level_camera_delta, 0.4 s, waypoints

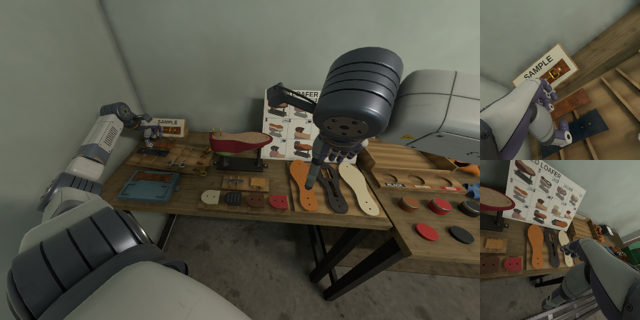R 176 270 277, 0 100 0, 61 0 79, 96, tips 15 -12 123, 21 106 124, 4 106 125, -13 107 122, -28 104 102. L -388 482 671, 9 100 -2, -19 -1 -98, 27, tips 16 -18 106, 16 -76 107, 6 -43 74, -10 -41 66, -21 -39 60. Base. Head 38 42. Camera 532, 0 66 75, 100 0 0

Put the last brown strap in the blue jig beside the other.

R500500500500500500500 L494508522501501501500t500500500i500500500m500500500l500500500 B500500500
